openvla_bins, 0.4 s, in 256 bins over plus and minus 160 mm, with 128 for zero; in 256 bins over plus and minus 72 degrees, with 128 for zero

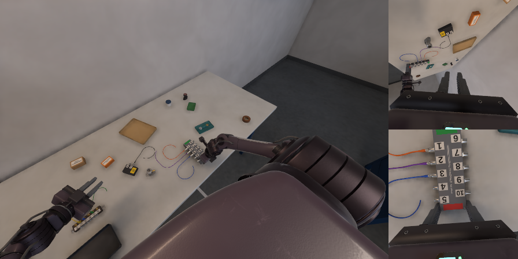R 66 184 917, -18 45 88, 74 -53 42, 60. L -388 211 580, 17 -36 92, -79 -61 -9, 18. Camera 846, 0 -63 -78

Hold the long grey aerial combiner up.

131 115 121 128 134 116 115 128 128 128 128 128 128 41
